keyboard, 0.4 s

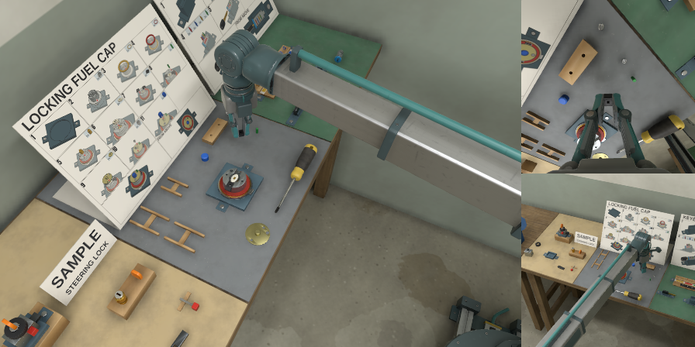R -43 771 681, -1 100 1, 95 1 30, 13. Base. Camera 828, 1 81 58, 100 -1 0

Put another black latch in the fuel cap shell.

> a1 s74 e28 x6
